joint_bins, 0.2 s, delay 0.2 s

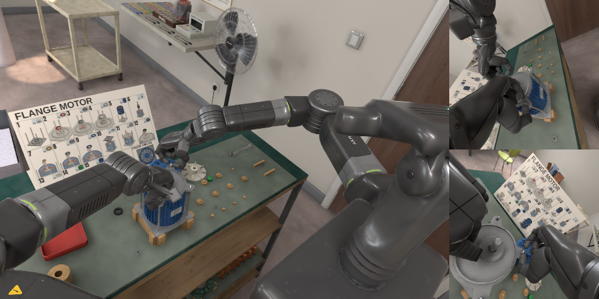R joints 102 30 -103 97 71 -57 53, 534 -52 1043, -2 -1 -100, 92 38 -3, 5, tips 18 32 106, 18 62 108, 6 43 73, -10 40 63, -21 38 58. L joints 111 39 -115 112 96 -34 8, 435 49 1043, 2 -4 -100, -46 89 -5, 7, tips 18 -32 107, 19 -63 108, 7 -44 67, -10 -41 60, -22 -40 54. Torso joints 349. Base. Camera -4 337 1664, 52 -59 -62, -64 -75 17

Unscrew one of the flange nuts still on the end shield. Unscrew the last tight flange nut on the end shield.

131 110 126 120 128 88 193 14 128 128 128 128 128 128 128 128 128 128 128 129 128 129 129 93 115 175 95 153 68 45 19 128 128 128 128 128 128 128 128 128 128 128 128 128 128 128 127 128 128 128
